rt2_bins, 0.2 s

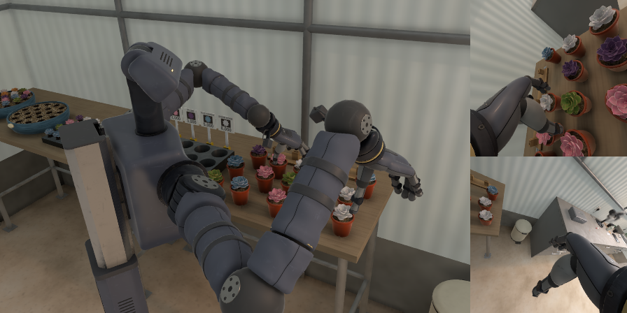R 364 -450 389, 0 0 -100, 100 0 0, 96, tips 15 -12 123, 21 106 124, 4 106 125, -13 107 122, -28 104 102. L 532 119 144, 12 25 -96, -90 43 0, 83, tips 15 2 124, 24 -95 126, 6 -95 125, -10 -40 66, -22 -39 60. Base. Camera -158 -937 875, 36 79 -49, 89 -44 -6

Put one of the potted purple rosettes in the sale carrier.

0 128 128 128 128 128 128 0 128 128 128 128 128 128 128 128 128 128 128 128 128 128 128 145 93 127 129 128 132 35 128 128 128 128 128 128 128 128 128 128 128 128 128 128 128 128 128 128
